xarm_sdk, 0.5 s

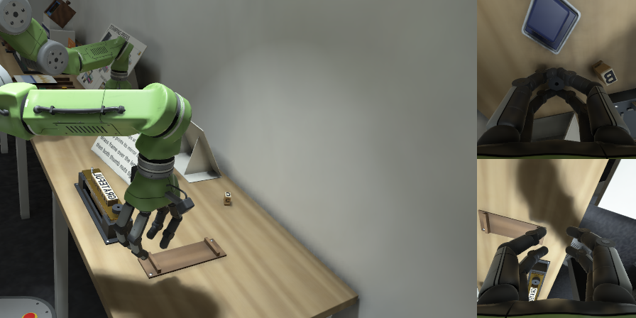R 475 -307 122, 0 0 -100, -76 -65 0, 30, tips 18 -23 147, 18 23 147, -18 23 146, -18 -23 147. L 362 552 16, 0 0 -100, -100 -8 0, 0, tips 19 6 146, 18 -5 146, -18 -6 145, -18 6 146. Base. Camera 442 -907 600, 25 87 -43, 97 -19 18
right.set_servo_cartesian([474.7, -307.4, 122.2, -180.0, 0.0, -49.3])
right.set_gripper_position(200)
right.move_thumb(18.4, -22.7, 146.9)
right.move_index(18.4, 22.9, 146.6)
right.move_middle(-18.4, 23.1, 146.4)
right.move_ring(-18.4, -22.7, 146.7)
left.set_servo_cartesian([361.5, 552.2, 16.1, 180.0, -0.1, -85.3])
left.set_gripper_position(0)
left.move_thumb(19.2, 5.9, 145.9)
left.move_index(18.4, -5.0, 146.4)
left.move_middle(-18.4, -5.5, 145.3)
left.move_ring(-18.4, 5.9, 145.7)
base.move(0.0, 0.0, 0.0)

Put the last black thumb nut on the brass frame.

right.set_servo_cartesian([447.4, -228.3, 120.5, -179.9, 0.1, -49.3])
right.set_gripper_position(89)
right.move_thumb(18.4, -12.2, 144.9)
right.move_index(18.4, 12.6, 144.6)
right.move_middle(-18.4, 14.7, 144.4)
right.move_ring(-18.4, -12.4, 144.7)
left.set_servo_cartesian([385.4, 495.4, 83.7, 180.0, 0.0, -101.8])
left.set_gripper_position(3)
left.move_thumb(18.8, -4.8, 140.7)
left.move_index(18.4, 11.7, 137.2)
left.move_middle(-18.4, 8.2, 138.9)
left.move_ring(-18.4, -8.6, 137.9)
base.move(0.0, -0.2, 0.0)
